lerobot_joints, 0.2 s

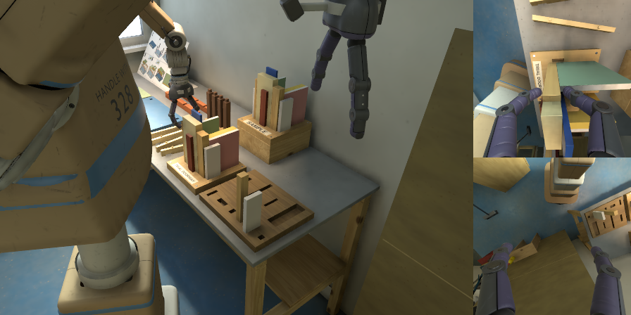R joints 136 4 -112 78 -84 48 67, 391 -122 576, 0 0 -100, 0 100 0, 126, tips 0 -74 146, 0 74 147. L joints 72 88 -123 78 -37 16 -67, 187 621 172, 5 -12 -99, 88 47 -1, 34, tips 0 26 145, 0 -25 146. Torso joints 760. Base. Camera 185 -550 779, 14 83 -55, 99 -15 1
{"right_j1.pos": 135.6, "right_j2.pos": 4.0, "right_j3.pos": -112.0, "right_j4.pos": 78.1, "right_j5.pos": -84.5, "right_j6.pos": 47.9, "right_j7.pos": 67.3, "right_grip.pos": 100, "right_thumb_x.pos": 0.0, "right_thumb_y.pos": -74.4, "right_thumb_z.pos": 146.1, "right_index_x.pos": 0.0, "right_index_y.pos": 73.6, "right_index_z.pos": 146.7, "left_j1.pos": 72.2, "left_j2.pos": 87.5, "left_j3.pos": -123.3, "left_j4.pos": 77.5, "left_j5.pos": -37.0, "left_j6.pos": 15.7, "left_j7.pos": -66.8, "left_grip.pos": 27, "left_thumb_x.pos": 0.0, "left_thumb_y.pos": 25.9, "left_thumb_z.pos": 145.5, "left_index_x.pos": 0.0, "left_index_y.pos": -25.2, "left_index_z.pos": 146.4, "t1.pos": 760.0, "forward.pos": 0.0, "left.pos": 0.0, "turn_left.pos": 0.0}

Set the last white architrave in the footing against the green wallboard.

{"right_j1.pos": 135.6, "right_j2.pos": 3.9, "right_j3.pos": -112.1, "right_j4.pos": 78.0, "right_j5.pos": -84.5, "right_j6.pos": 47.9, "right_j7.pos": 67.3, "right_grip.pos": 100, "right_thumb_x.pos": 0.0, "right_thumb_y.pos": -74.4, "right_thumb_z.pos": 146.1, "right_index_x.pos": 0.0, "right_index_y.pos": 73.6, "right_index_z.pos": 146.8, "left_j1.pos": 72.2, "left_j2.pos": 87.6, "left_j3.pos": -123.3, "left_j4.pos": 77.6, "left_j5.pos": -37.0, "left_j6.pos": 15.6, "left_j7.pos": -66.8, "left_grip.pos": 32, "left_thumb_x.pos": 0.0, "left_thumb_y.pos": 28.6, "left_thumb_z.pos": 145.4, "left_index_x.pos": 0.0, "left_index_y.pos": -28.5, "left_index_z.pos": 146.4, "t1.pos": 760.0, "forward.pos": 0.0, "left.pos": 0.0, "turn_left.pos": 0.0}
